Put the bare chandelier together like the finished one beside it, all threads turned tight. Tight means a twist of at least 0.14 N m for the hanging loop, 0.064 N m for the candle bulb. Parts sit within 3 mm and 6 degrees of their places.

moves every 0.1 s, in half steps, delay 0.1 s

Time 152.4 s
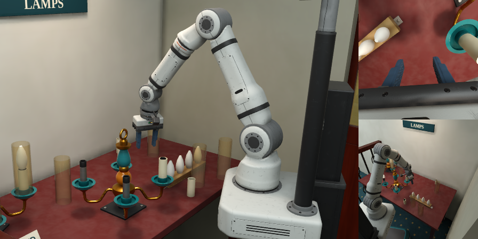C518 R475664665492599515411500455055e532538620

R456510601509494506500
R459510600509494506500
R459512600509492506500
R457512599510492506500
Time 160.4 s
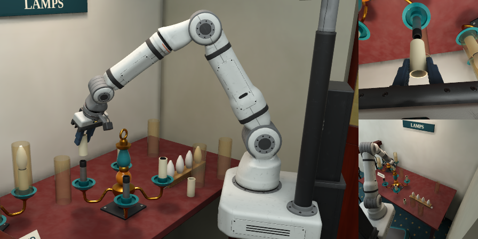C518 R425640606464588532434501425030e523538589

R497526503
R497530503499500502500
R499528502
R502528501
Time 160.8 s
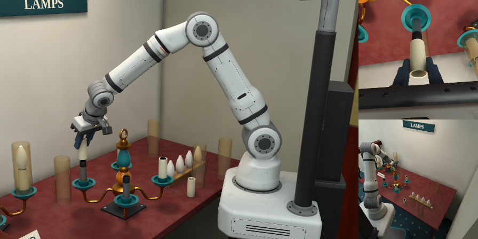C518 R424645607464588531434500424030e521539589

R503532499
R500544500
R500554500
R500556500
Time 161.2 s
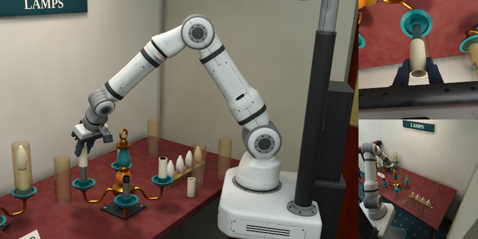C518 R424653607464588531434500424030e516543589

R500552500
R502540501
R500526500
R501514498
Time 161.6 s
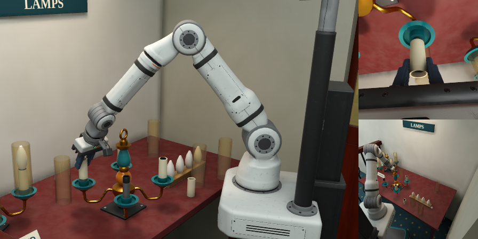C518 R424664607464588531434500424030e511546589

hold
hold
hold
R500500500
hold
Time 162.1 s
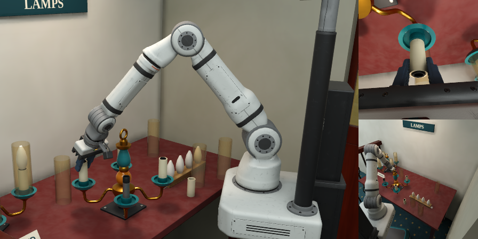C518 R424664607464588531434500424030e511547589

hold
hold
R500500500500500500515
hold
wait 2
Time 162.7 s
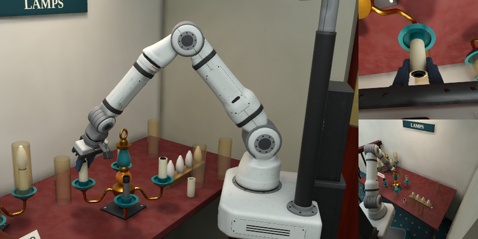C518 R424664607464588531434500425034e511547589

hold
hold
R500490500
R502466501
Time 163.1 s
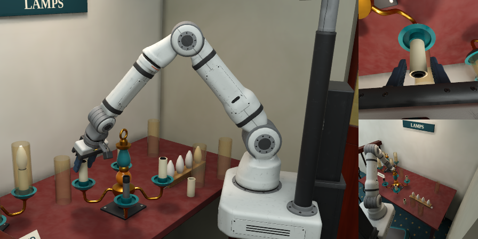C518 R424664607464588531434500424045e511546589

R504438501498504499500
R509412504499510497500
R515396506499516497500
R526392510498522499500
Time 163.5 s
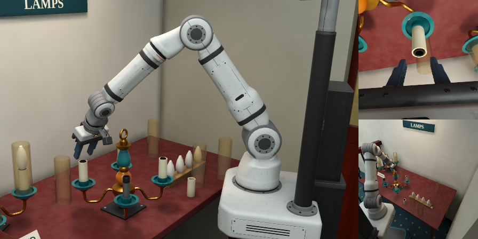C518 R425650607466588532431500428045e517542589

R537398515498528499500
R550410522497532497500
R558428523497536497510
R563448525497538497500
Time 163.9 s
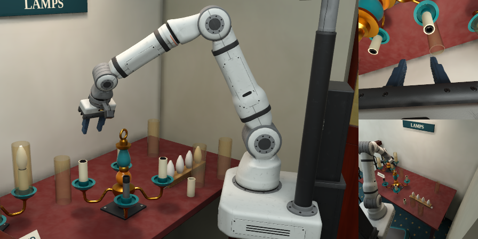C518 R434629611474589537417499444045e530534590

R567466526497540497500
R567482526496540499500
R569494527496538499500
R570502525496538499500
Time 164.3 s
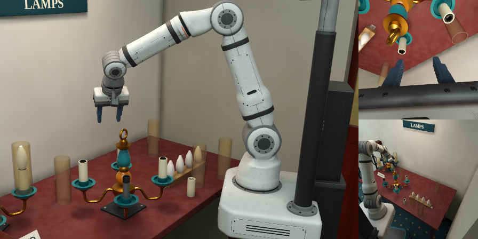C518 R448622617487591540405499470055e539530591

R571510526496538499500
R571516526496538499500
R571522526496538499500
R571528526496538499500
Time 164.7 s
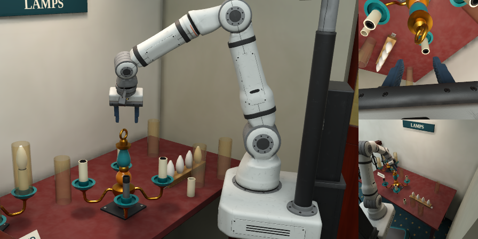C518 R465626623500592539400499502055e547528592

R571532526496538500500
R572536524496538500500
R572542524496538500500
R570546525496538500500
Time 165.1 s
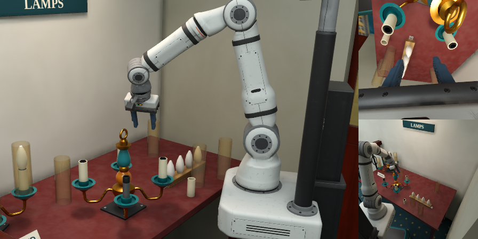C518 R479632628509593535403499526055e550527594

R570548525496538500500
R570552523497538501500
R568556523497538501500
R568558523497538501500
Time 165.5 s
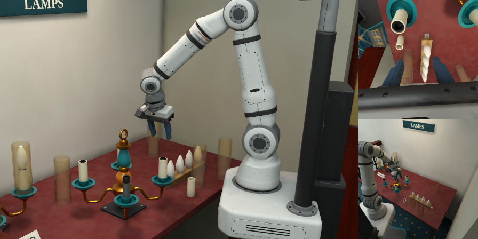C518 R494644633517594528415500552055e551527596

R567562522497538503500
R567566522497538503500
R564570523497538503500
R560572522499538504500
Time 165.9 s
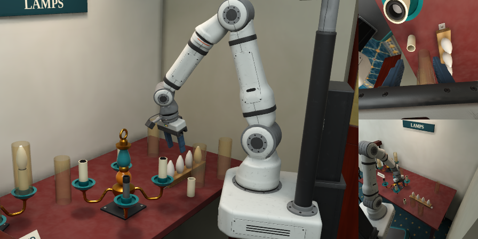C518 R510659639523596519436500577055e546529604

R557578518499538504500
R554584517499538504500
R545582516499534504500
R529570509499526502500
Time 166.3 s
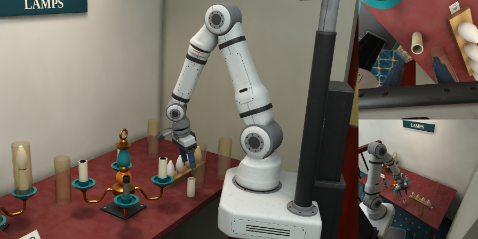C518 R520675643524596512457500590055e540533612

R516550504499518502500
R506526502
R502506501500502500500
hold
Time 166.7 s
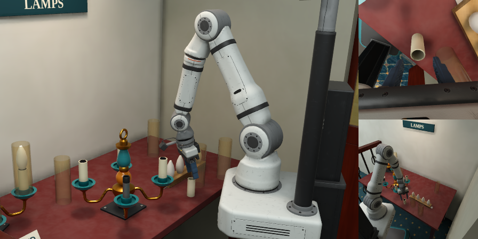C518 R523684644524597508467500594055e532539622

hold
R500516500
R501532498
R501542498
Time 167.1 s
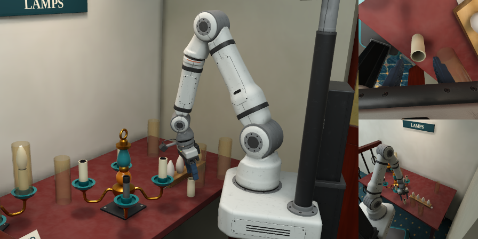C518 R523686643524597509467500594055e531540622

R501542498
R503536499
R500526500
R500514500
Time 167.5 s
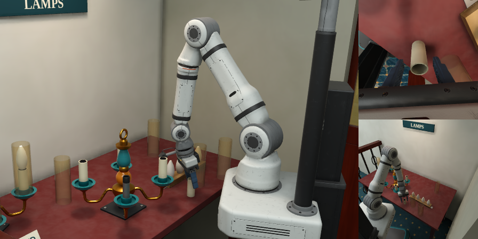C518 R523695643525597508467500594055e523547628

hold
hold
R500500500500500500472
R500500500
hold
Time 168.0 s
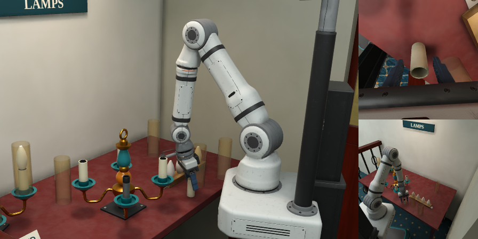C518 R523696643524597509467500594055e523547628

hold
hold
hold
hold
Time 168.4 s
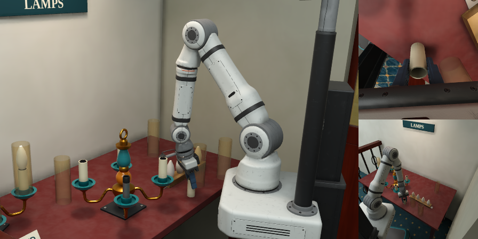C518 R523696643525597509467500594030e523547628

hold
R500474500500500500495
R498446499
R496420494
R493404491500498500500
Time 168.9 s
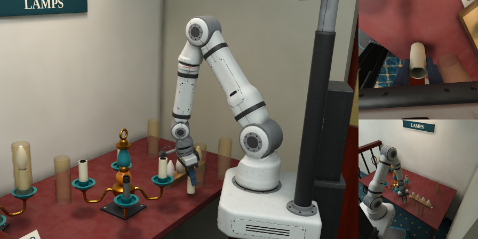C518 R523690643524597509467500594030e527543625

R487398484
R482398476500498500500
R471402469500498500500
R465406463498496499500
